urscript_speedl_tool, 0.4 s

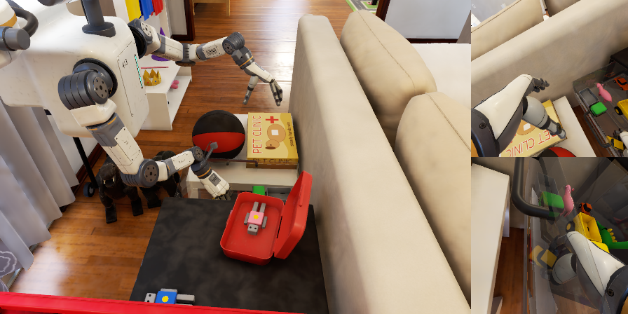R -67 911 856, -1 98 18, 83 11 -55, 33, tips 16 23 124, 20 72 125, 4 70 124, -12 69 122, -28 70 109. L 88 570 997, -2 97 -26, -100 0 8, 96, tips 15 12 123, 21 -106 124, 4 -106 125, -13 -107 122, -28 -104 102. Camera 1387, -1 64 77, 100 1 0

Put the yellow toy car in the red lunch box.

speedl(in_tool([0.002, -0.004, -0.163, 0.00, 0.00, 0.00]), a=5) # right
rq_move(208) # right
set_thumb([-0.005, -0.025, 0.013]) # right
set_index([0.001, 0.011, 0.004]) # right
set_middle([0.001, 0.003, 0.002]) # right
set_ring([-0.001, 0.000, 0.001]) # right
set_little([0.000, -0.003, 0.000]) # right
speedl(in_tool([0.000, 0.000, 0.000, 0.00, 0.00, 0.00]), a=5) # left
rq_move(0) # left
set_thumb([0.000, 0.000, 0.000]) # left
set_index([0.000, 0.000, 0.000]) # left
set_middle([0.000, 0.000, 0.000]) # left
set_ring([0.000, 0.000, 0.000]) # left
set_little([0.000, 0.000, 0.000]) # left
